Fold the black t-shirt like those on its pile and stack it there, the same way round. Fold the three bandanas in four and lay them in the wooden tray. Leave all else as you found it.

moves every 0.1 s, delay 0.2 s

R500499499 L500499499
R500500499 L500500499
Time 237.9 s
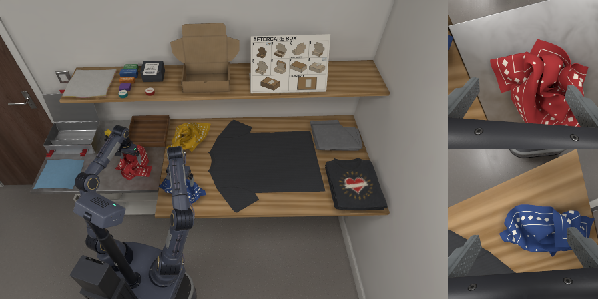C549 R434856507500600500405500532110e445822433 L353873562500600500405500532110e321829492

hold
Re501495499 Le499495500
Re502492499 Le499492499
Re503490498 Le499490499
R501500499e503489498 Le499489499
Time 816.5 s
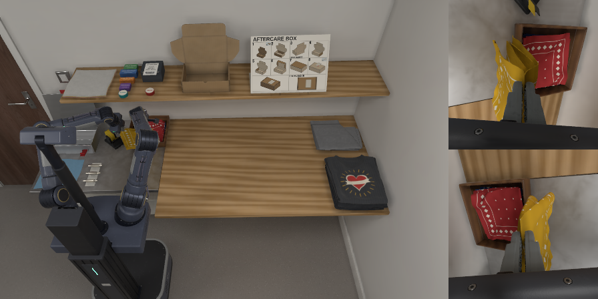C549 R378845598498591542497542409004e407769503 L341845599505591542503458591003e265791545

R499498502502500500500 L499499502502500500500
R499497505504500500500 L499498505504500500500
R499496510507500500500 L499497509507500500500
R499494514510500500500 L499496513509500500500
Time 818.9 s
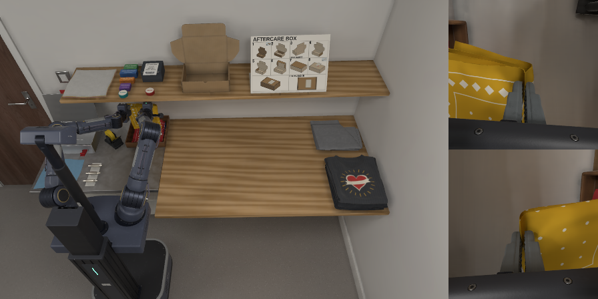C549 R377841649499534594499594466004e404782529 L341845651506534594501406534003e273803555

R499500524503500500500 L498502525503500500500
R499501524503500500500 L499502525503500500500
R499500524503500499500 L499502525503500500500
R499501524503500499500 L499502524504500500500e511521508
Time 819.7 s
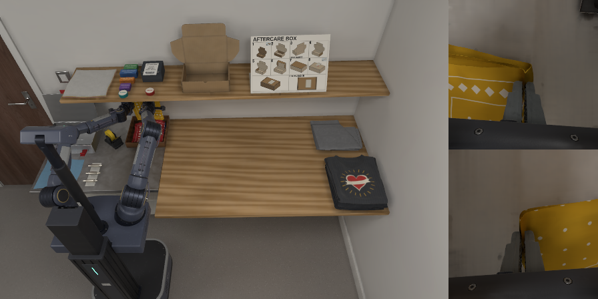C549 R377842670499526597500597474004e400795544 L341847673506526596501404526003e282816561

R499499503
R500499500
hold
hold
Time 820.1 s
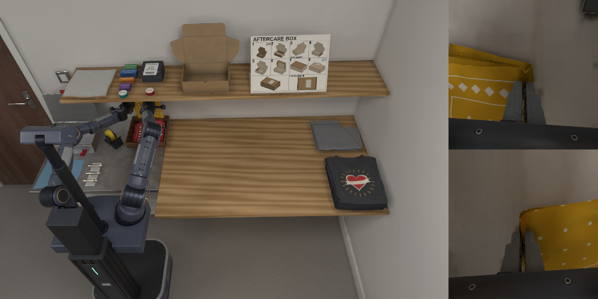C549 R377843674499524597500597476004e399799547 L341848676506525597501403525003e285819562

L499499499
hold
hold
R500498499
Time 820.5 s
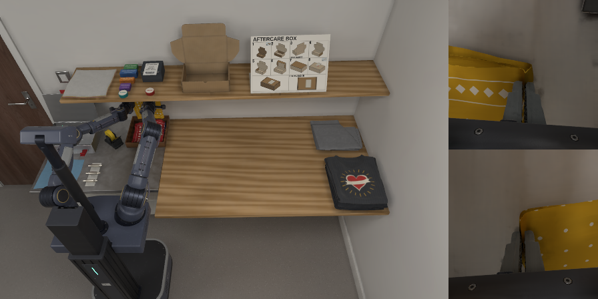C549 R377843674499524597500597476004e399799547 L341848676506525597501403525003e285819562

hold
hold
hold
hold
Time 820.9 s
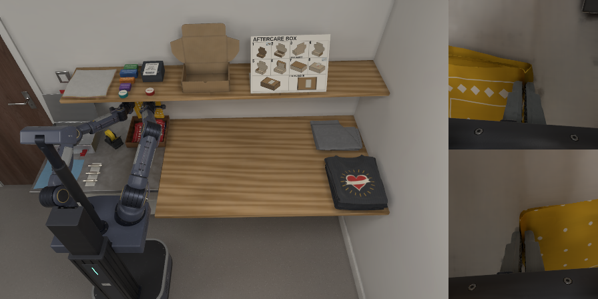C549 R377843674499524597500597476004e399799547 L341848676506525597501403525003e285819562

hold
R500499498
R499499497500501500500 L499499498500501500500
R499498495500502500500 L499499498500502500500
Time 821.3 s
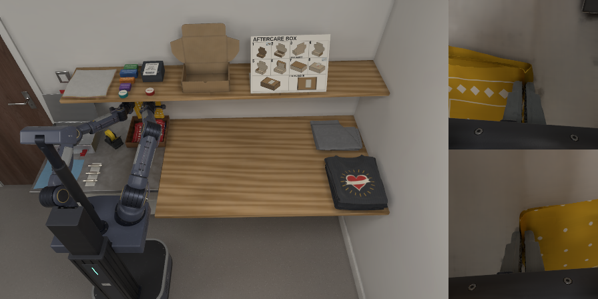C549 R377843674499524597500597476004e399799547 L341848676506525597501403525003e285819562

R498498494500502500500 L499499498500502500500
R497498493500503500500e490495499 L499500498500502500500
R497498493500503500500 L498500497500503500500
R497498492499504500500 L498499497500504500500
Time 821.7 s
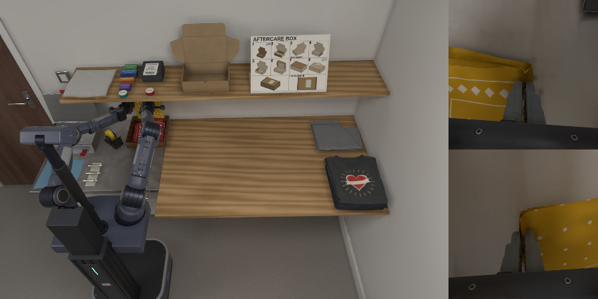C549 R377842672501525597499597475004e399797546 L341848676508525596501403525003e284819561

R498498492499504500500 L499498497500504500500
R498498493500503500500 L499499497500503500500
R498499494500502500500 L499500498500502500500
R498499495500502501500
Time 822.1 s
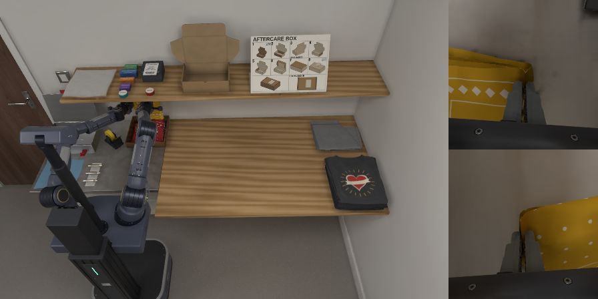C549 R376842669506526596498597475004e395794545 L340848675513525596503403525003e281818561

R499498496 L499499498500501500500
hold
hold
L500499499
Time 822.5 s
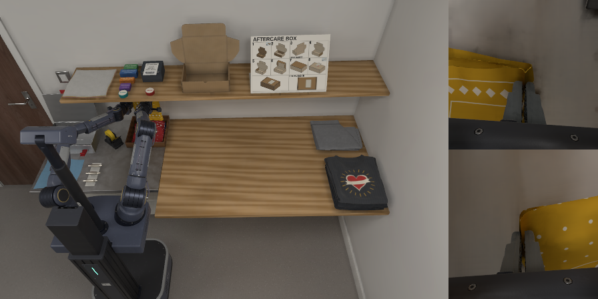C549 R376842668508526596496597474004e394793544 L340848675515526595503403526003e280817561

hold
hold
hold
hold
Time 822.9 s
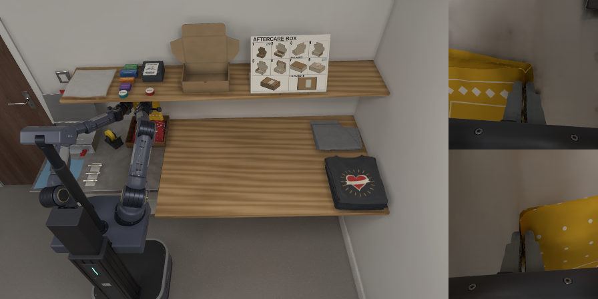C549 R376842668508526596496597474004e394793544 L340848675515526595503403526003e279817561

hold
hold
hold
hold
hold
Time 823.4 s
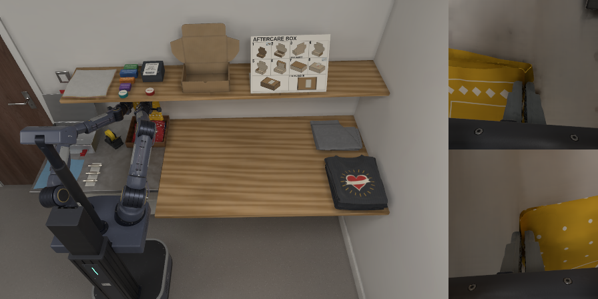C549 R376842668508526596496597474004e394793544 L340848675515526595503403526003e279817561

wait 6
R499503497500502499500 L500504501500502500500
R498508496500504499500 L501509504500504500500
R497513495499505500500 L500513505499505500500
R499515495498505500500 L501514503498505500500
R500516493497505500500 L501516501497504500500
R500519491496504501500 L502518498496504501500
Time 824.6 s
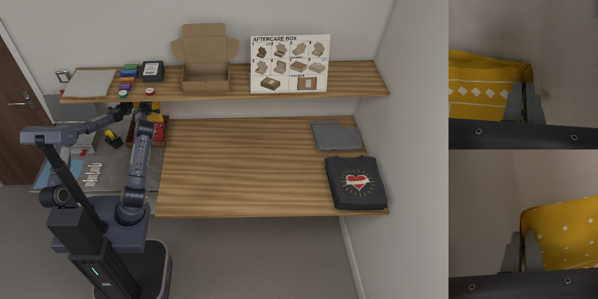C549 R375845667513527595496596474004e392794545 L341852676520527594505404526003e279820562

R500522488495501501500 L501519491495502501500
R501524486494499501500 L499520484494499501500
R502525484492497502500 L499522478493497502500e494499500
R502526484491496502500 L500524476491496502500e496500500
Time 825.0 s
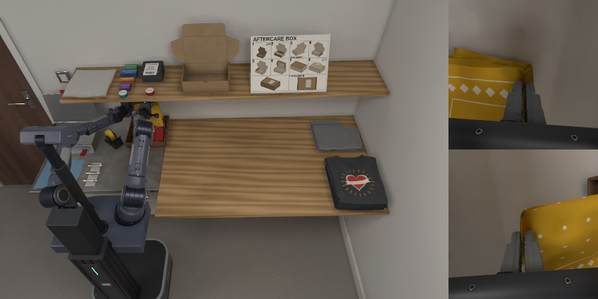C549 R375854664517533593494595468004e390795546 L341860676524533591507405532003e279822563

R502523485492497501500 L500521478491497502500
R502518488493498501500 L500516483493497501500
R501509493 L499508490496498501500
hold
